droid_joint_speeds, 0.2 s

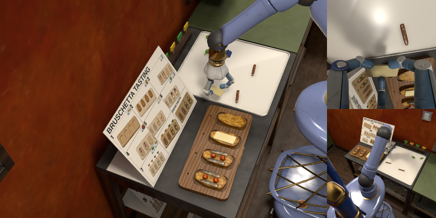R joints 9 38 30 98 -24 50 -109, 535 105 80, 1 -1 -100, -77 64 -2, 39, tips 0 -27 132, 22 11 131, -27 15 133. Torso joints 505. Base. Camera 186 1116 1309, 31 -54 -78, -90 -43 -7

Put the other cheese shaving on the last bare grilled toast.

[-0.22, -0.33, 0.20, 0.73, -0.07, -0.38, 0.13, 0.83, 0.000, 0.000, 0.000, 0.000, 0.000, 0.000, 0.000, 0.000, 0.000, 0.000, 0.000, 0.000, 0.00]
